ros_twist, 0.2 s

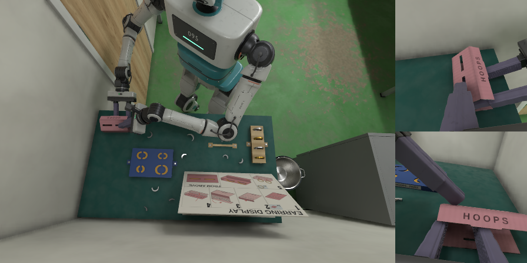R 552 -141 17, 75 56 -36, 60 -80 0, 44. L 557 -116 58, 48 -60 -64, -78 -62 0, 0. Base. Camera 560 337 892, -24 -17 -96, -62 78 2

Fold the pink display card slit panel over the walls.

right_twist: {linear: {x: -0.047, y: -0.042, z: 0.025}, angular: {x: 0.00, y: 0.00, z: 0.00}}
right_gripper: {position: 0.044}
left_twist: {linear: {x: -0.006, y: -0.008, z: -0.004}, angular: {x: 0.17, y: -0.22, z: 0.00}}
left_gripper: {position: 0.000}
cmd_vel: {linear: {x: 0.000, y: 0.000}, angular: {z: 0.00}}
